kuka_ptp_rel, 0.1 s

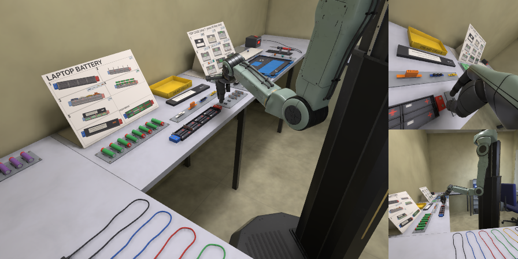R joints 69 0 104 -20 -63 26, 220 -508 816, -3 -14 -99, -6 -99 14, 3, tips 19 40 148, 21 73 150, 8 52 89, -13 48 79. Torso joints 673. Base. Camera 509 555 1334, -13 -84 -54, -99 16 -2

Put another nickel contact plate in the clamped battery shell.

PTP_REL {A1 0.00, A2 2.06, A3 -2.35, A4 -3.71, A5 -3.02, A6 7.71}
GRIP(2.8)
